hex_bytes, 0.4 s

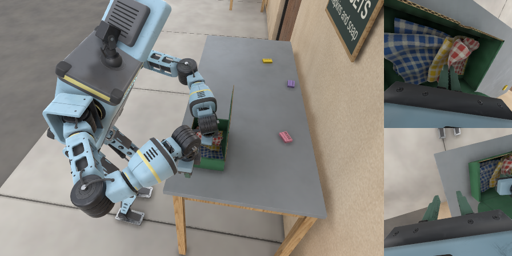R -13 785 558, 3 98 18, 17 -18 97, 40. L 77 908 823, 7 90 44, 15 -44 88, 2. Base. Camera 973, 0 71 70, 100 0 0

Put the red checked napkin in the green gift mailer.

800800800800800800A208077A08437DD7F07F8FFF800800800
